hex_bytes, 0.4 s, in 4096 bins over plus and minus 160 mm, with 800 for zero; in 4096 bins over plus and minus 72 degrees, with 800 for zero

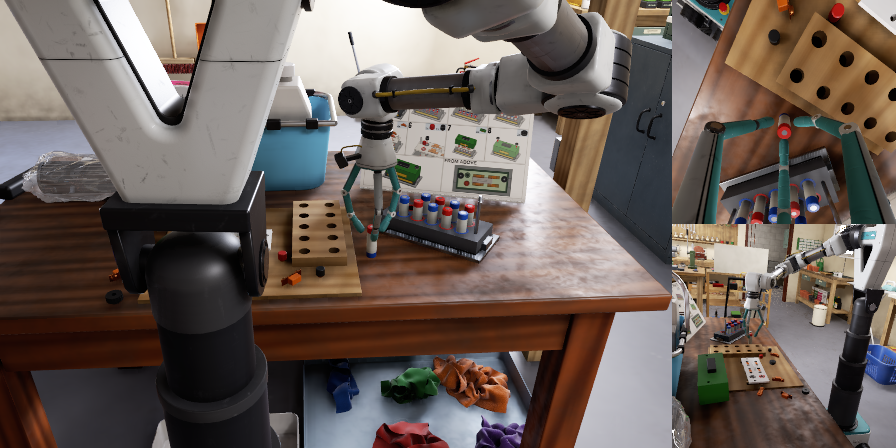R 75 534 963, -1 100 0, -8 0 100, 35, tips 0 -24 200, 20 12 199, -20 12 200. Base. Camera 596, 0 47 88, 100 0 0

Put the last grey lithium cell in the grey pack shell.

800800800800800800DB98008438017D67E77FF83F7D2809800800800
